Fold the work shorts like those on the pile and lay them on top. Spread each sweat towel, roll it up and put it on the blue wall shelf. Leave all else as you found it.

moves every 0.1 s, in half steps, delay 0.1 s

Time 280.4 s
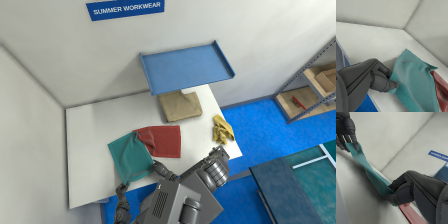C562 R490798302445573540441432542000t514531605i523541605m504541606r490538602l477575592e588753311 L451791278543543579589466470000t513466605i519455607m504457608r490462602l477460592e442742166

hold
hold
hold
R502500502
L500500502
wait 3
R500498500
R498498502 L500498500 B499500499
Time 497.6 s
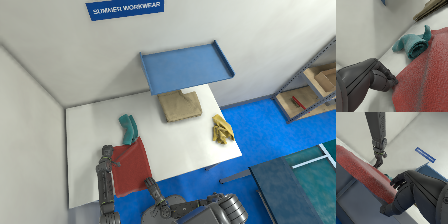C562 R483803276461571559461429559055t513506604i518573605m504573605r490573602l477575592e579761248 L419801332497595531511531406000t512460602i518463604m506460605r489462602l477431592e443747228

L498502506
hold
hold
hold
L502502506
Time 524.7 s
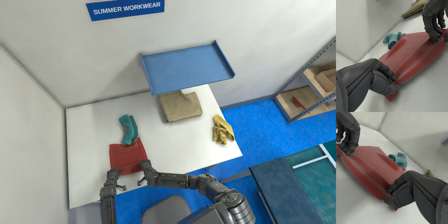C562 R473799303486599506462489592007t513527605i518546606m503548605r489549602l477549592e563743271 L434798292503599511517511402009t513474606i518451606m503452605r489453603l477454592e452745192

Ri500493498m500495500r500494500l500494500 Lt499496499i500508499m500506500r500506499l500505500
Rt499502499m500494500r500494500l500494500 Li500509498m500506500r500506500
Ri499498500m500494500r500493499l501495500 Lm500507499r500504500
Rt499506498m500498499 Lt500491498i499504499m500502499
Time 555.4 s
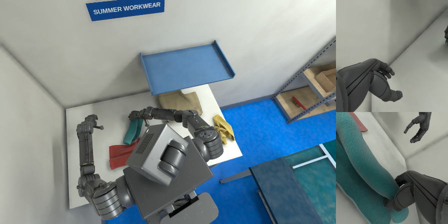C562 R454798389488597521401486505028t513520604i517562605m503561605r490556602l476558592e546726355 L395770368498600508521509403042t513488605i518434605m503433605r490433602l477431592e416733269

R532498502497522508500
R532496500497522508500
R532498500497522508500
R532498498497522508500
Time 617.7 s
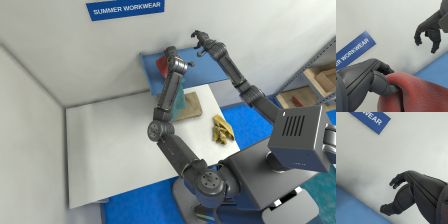C562 R546672454470580552477441577051t513507605i520571605m505571606r492533556l482533550e618685371 L515672424500587549525547415014t513474604i520447605m505446605r492466549l482467544e501681319

Lt500497499r500499501
Li500501499r500500502l500500502
Lt500497500i500501500m500501500r500500502
Lr500500502l500501502
Lt500497500r500500502l500501502
Lm500502499r500500502
Ll500500502
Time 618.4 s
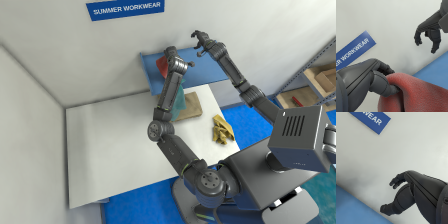C562 R546672454470580552477441577051t513507605i520571605m505571606r492533556l482533550e618685371 L515672424500587549525547415017t513476605i520447606m506446606r492466553l482467548e501681319

R505494492 L502492496r500500501
R511490485500498500500 L502484494
R518484477502494500500 L503472490r500501501
R526480470502492500500 L503462486502500502500
R531478464504492502500 L505454482
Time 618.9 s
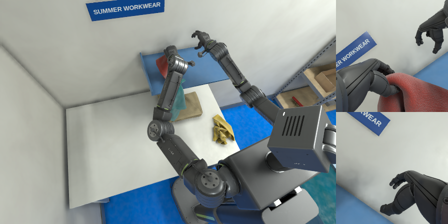C562 R548671452469580552476441577051t513507605i520571605m505571606r492533556l482533550e621686371 L515670423500587549525547415017t513476605i520447606m506446605r492466554l482467549e501680319

R533480462504492502500 L505452480504500502500
R533484460504490502500 L507452479
R535488459502490500500 L506454477
R535492459504490502500 L506454477504500502500
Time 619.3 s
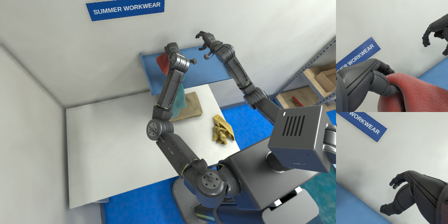C562 R553668446466578552473439574051t513507605i520571605m505571606r492533556l482533550e628690370 L515662421500586550525549416017t513476605i520447606m506446605r492466554l482467549e500677319

R537496459504488502500 L506454475
R537498459504486502500 L506454475506500502500
R539500459504486502500 L508456473508500501500
R541502461504486502500 L508456471508500501500
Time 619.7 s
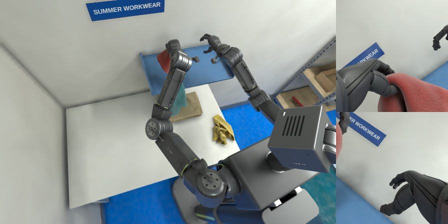C562 R559667440462577551468437571051t513507605i520571605m505571606r492533556l482533550e636694368 L516655417499585552524551418017t513476605i520447606m506446605r492466554l482467549e499675319

R539502461504488502500 L508458469508500503500
R539502461504488502500 L508458469508500503500
R539504463504488502500e559510486 L510460467510500503500
R534504467504488502500 L508464471508500501500e487492493
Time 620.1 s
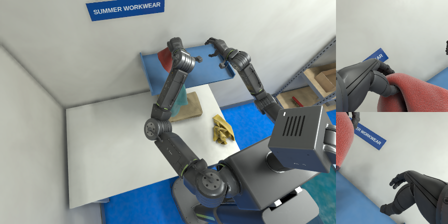C562 R566667434457575551464434566051t513507605i520571605m505571606r492533556l482533550e646697366 L518648413498582556524555420017t513476605i520447606m506446605r492466554l482467549e497674319

R528504474502490502500 L506472475508500501500e483488491
R517502481 L505482484e485488493
hold
R502500494 L500496494
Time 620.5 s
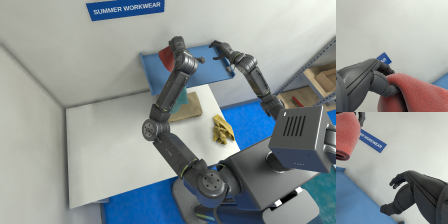C562 R570668430454574549461433564051t513507605i520571605m505571606r492533556l482533550e652698364 L519644410497580560523559422017t513476605i520447606m506446605r492466554l482467549e495673317

hold
hold
hold
hold
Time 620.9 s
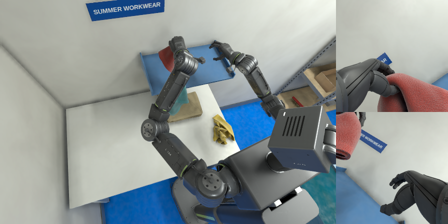C562 R570668430454574549461433564051t513507605i520571605m505571606r492533556l482533550e652698364 L519644410497580560523559422017t513476605i520447606m506446605r492466554l482467549e495672317

hold
L500498494
hold
hold
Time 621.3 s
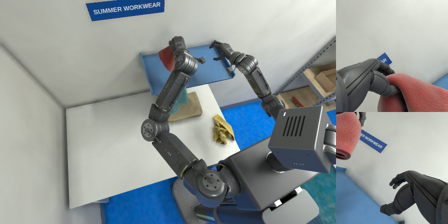C562 R570668430454574549461433564051t513507605i520571605m505571606r492533556l482533550e652698364 L519643409497580560523559422017t513476605i520447606m506446605r492466554l482467549e495673317

hold
hold
hold
hold
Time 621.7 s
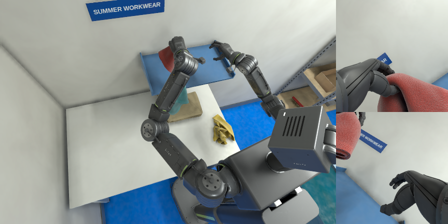C562 R570668430454574549461433564051t513507605i520571605m505571606r492533556l482533550e652698364 L519643409497580560523559422017t513476605i520447606m506446605r492466554l482467549e495673317

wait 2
B496505500
B488514500
R497494490502500500500 B480524500
B473533500
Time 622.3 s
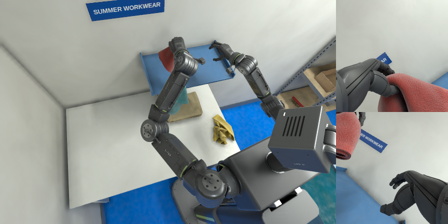C562 R569669427454574549462434564051t513507605i520571605m505571606r492533556l482533550e649698358 L518644407497580559523558422017t513476605i520447606m506446605r492466554l482467549e491673310

B467540499
B463545499
B461547500
B461548500
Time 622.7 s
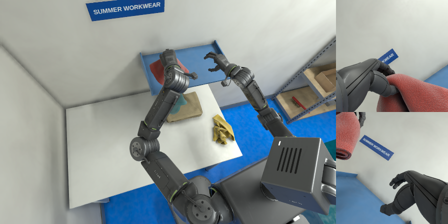C562 R557668403454573550461433563051t513507605i520571605m505571606r492533556l482533550e638698335 L506643383497580560523559423017t513476605i520447606m506446605r492466554l482467549e481673288

B462546499
B466541499
B471535500
B477528500
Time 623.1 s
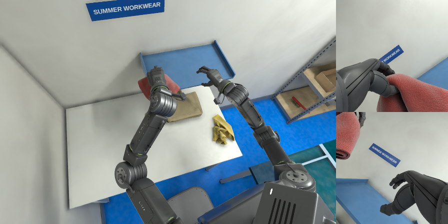C562 R547668381454574550461433563051t513507605i520571605m505571606r492533556l482533550e628698314 L495643360497580560523559423017t513476605i520447606m506446605r492466554l482467549e470673267

B484519500
B492509500
hold
hold
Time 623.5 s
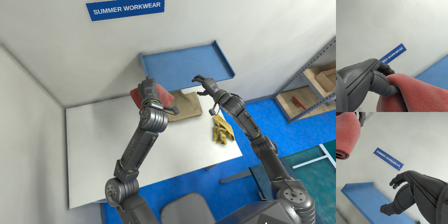C562 R542668372454574550461433563051t513507605i520571605m505571606r492533556l482533550e625698308 L491643352497580560523559423017t513476605i520447606m506446605r492466554l482467549e468672261

hold
hold
hold
R497496490
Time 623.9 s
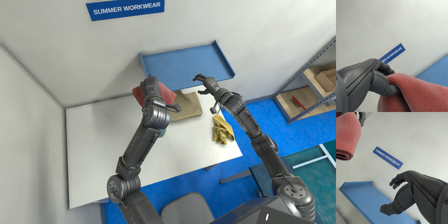C562 R544668374454574550462433564051t513507605i520571605m505571606r492533556l482533550e625698308 L492644354497580560523559422017t513476605i520447606m506446605r492466554l482467549e467673261

hold
hold
hold
hold
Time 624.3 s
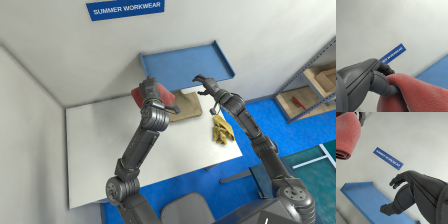C562 R543668373454574550461433564051t513507605i520571605m505571606r492533556l482533550e625698308 L492643353497580560523559422017t513476605i520447606m506446605r492466554l482467549e467673261

hold
hold
hold
hold
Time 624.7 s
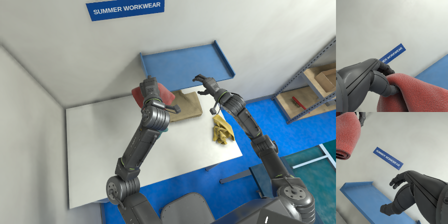C562 R543668373454574550462433564051t513507605i520571605m505571606r492533556l482533550e625698308 L492643353497580560523559422017t513476605i520447606m506446605r492466554l482467549e467673261

hold
hold
hold
hold
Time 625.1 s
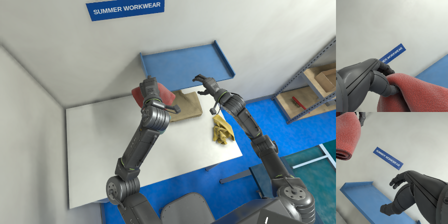C562 R543668373454574550462433564051t513507605i520571605m505571606r492533556l482533550e625698308 L492644353497580560523559422017t513476605i520447606m506446605r492466554l482467549e467673261

hold
hold
hold
hold
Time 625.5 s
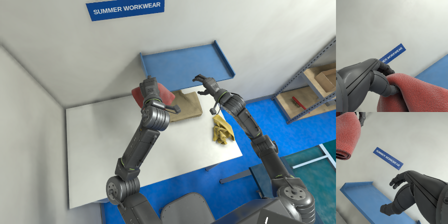C562 R543668373454574550462433564051t513507605i520571605m505571606r492533556l482533550e625698308 L492643353497580560523559422017t513476605i520447606m506446605r492466554l482467549e467673261

hold
hold
hold
hold
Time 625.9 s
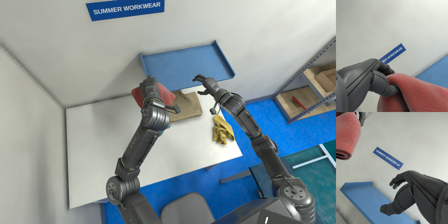C562 R543668373454574550462433564051t513507605i520571605m505571606r492533556l482533550e625698308 L492643353497580560523559422017t513476605i520447606m506446605r492466554l482467549e467673261

hold
hold
hold
hold
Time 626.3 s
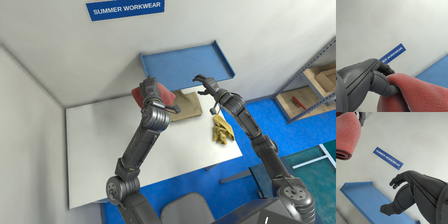C562 R543668373454574550462433564051t513507605i520571605m505571606r492533556l482533550e625698308 L492643353497580560523559422017t513476605i520447606m506446605r492466554l482467549e467673261

hold
hold
hold
hold
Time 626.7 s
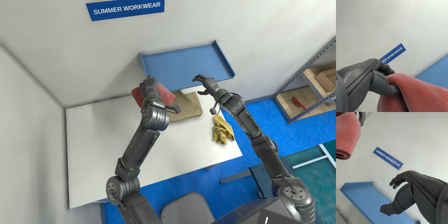C562 R543668373454574550462433564051t513507605i520571605m505571606r492533556l482533550e625698308 L492643353497580560523559422017t513476605i520447606m506446605r492466554l482467549e467673261

hold
hold
hold
hold
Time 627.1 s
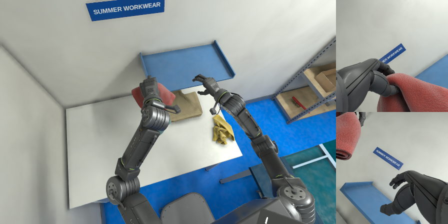C562 R543668373454574550462433564051t513507605i520571605m505571606r492533556l482533550e625698308 L492643353497580560523559422017t513476605i520447606m506446605r492466554l482467549e467673261

hold
hold
hold
hold
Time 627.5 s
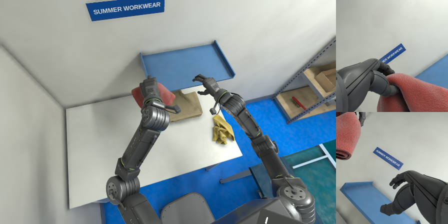C562 R543668373454574550462433564051t513507605i520571605m505571606r492533556l482533550e625698308 L492643353497580560523559422017t513476605i520447606m506446605r492466554l482467549e467673261

hold
hold
hold
hold
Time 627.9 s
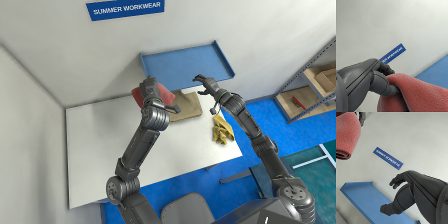C562 R543668373454574550462433564051t513507605i520571605m505571606r492533556l482533550e625698308 L492643353497580560523559422017t513476605i520447606m506446605r492466554l482467549e467673261

hold
hold
hold
hold
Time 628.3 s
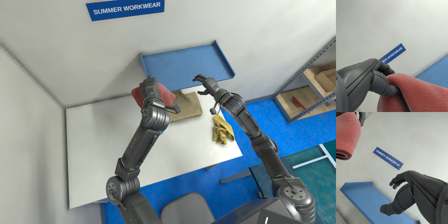C562 R543668373454574550462433564051t513507605i520571605m505571606r492533556l482533550e625698308 L492643353497580560523559422017t513476605i520447606m506446605r492466554l482467549e467673261

hold
hold
hold
hold
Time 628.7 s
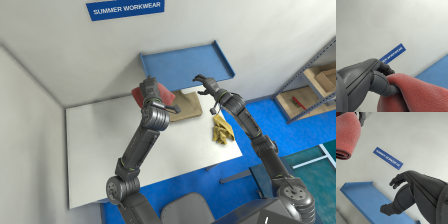C562 R543668373454574550462433564051t513507605i520571605m505571606r492533556l482533550e625698308 L492643353497580560523559422017t513476605i520447606m506446605r492466554l482467549e467673261

hold
hold
hold
hold
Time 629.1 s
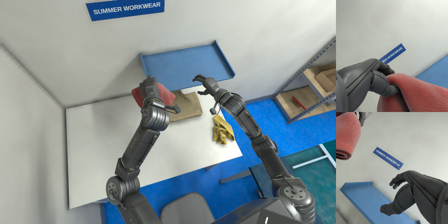C562 R543668373454574550462433564051t513507605i520571605m505571606r492533556l482533550e625698308 L492643353497580560523559422017t513476605i520447606m506446605r492466554l482467549e467673261

hold
hold
hold
hold
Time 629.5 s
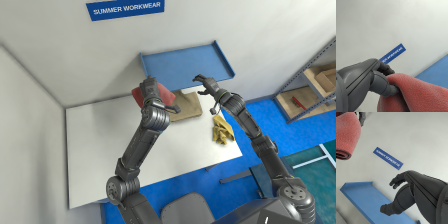C562 R543668373454574550462433564051t513507605i520571605m505571606r492533556l482533550e625698308 L492643353497580560523559422017t513476605i520447606m506446605r492466554l482467549e467673261

hold
hold
hold
hold
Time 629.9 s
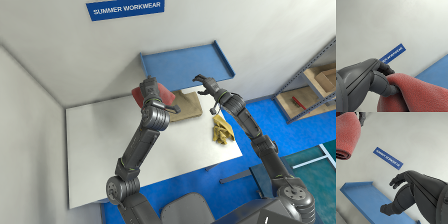C562 R543668373454574550462433564051t513507605i520571605m505571606r492533556l482533550e625698308 L492643353497580560523559422017t513476605i520447606m506446605r492466554l482467549e467673261

hold
hold
hold
hold
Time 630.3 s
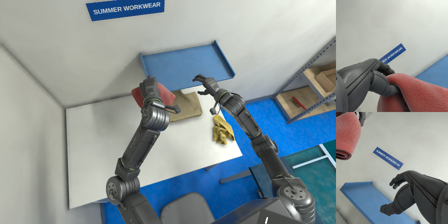C562 R543668373454574550462433564051t513507605i520571605m505571606r492533556l482533550e625698308 L492643353497580560523559422017t513476605i520447606m506446605r492466554l482467549e467673261

hold
hold
hold
hold
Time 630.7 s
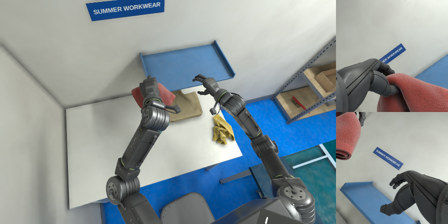C562 R543668373454574550462433564051t513507605i520571605m505571606r492533556l482533550e625698308 L492643353497580560523559422017t513476605i520447606m506446605r492466554l482467549e467673261

hold
hold
hold
Ri500501501
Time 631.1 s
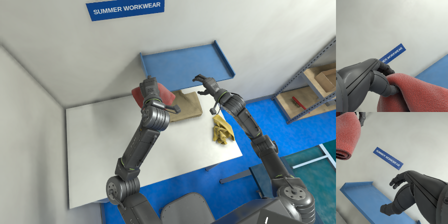C562 R543668373454574550462433564051t513507605i520571606m505571606r492533556l482533550e625698308 L492643353497580560523559422017t513476605i520447606m506446605r492466554l482467549e467673261

Rt500497500i500505501m500503500r500500502
Rt500490500i499508500m499509500r500499517l501496509
Rt500488500i498514499m499514500r497521541l499505530
Rt500487498i498513498m498514499r496545543l496531539
Rt500491498m499510499r497555526l493555525
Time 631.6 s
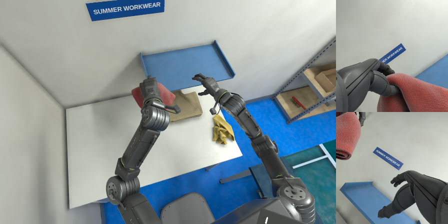C562 R543668373454574550462433564078t513495605i518587605m504584606r489551597l482538581e625698308 L492643353497580560523559422017t513476605i520447606m506446605r492466554l482467549e467673261

Rr501533507l494545507
Rr502513499l498526494
Ri500503499r501507498l500510495
Rr500506499
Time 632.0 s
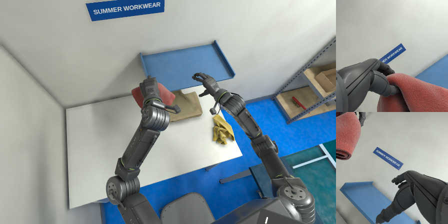C562 R543668373454574550462433564081t513489603i518587605m504589605r490586603l476586587e625698308 L492643353497580560523559422017t513476605i520447606m506446605r492466554l482467549e467673261

Rl500502499
hold
R500500496t500507501i500498500m500497500r500498500l500499501
R501508488500496502500t500510501i500492501m500491500r500492500l500494503
R502518478500494504500i500489501m500488501r500488500l501491504
